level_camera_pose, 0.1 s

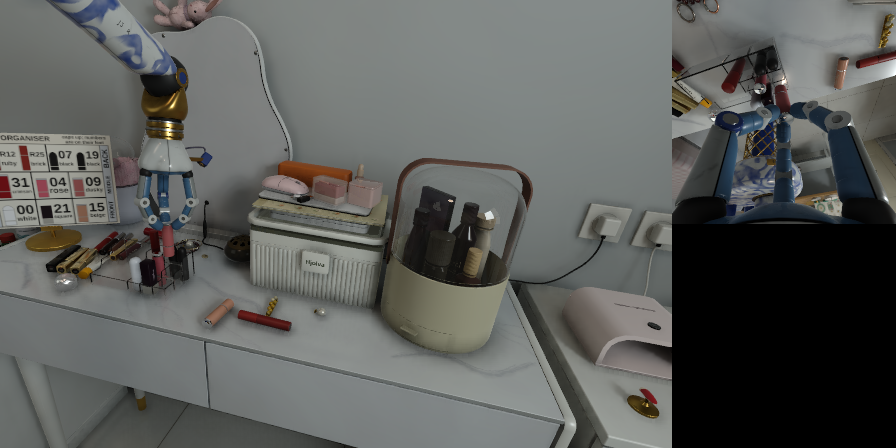R -291 272 593, 0 98 -20, 52 -17 -84, 15, tips 0 -14 146, 15 8 147, -14 7 146. Base. Camera 419, 3 39 92, 100 -9 0
R427568398500598480552483416015t500500500i500500500m500500500 B500500500

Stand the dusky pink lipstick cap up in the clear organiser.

R426568399500597477552480417001t500504498i493497497m506497497
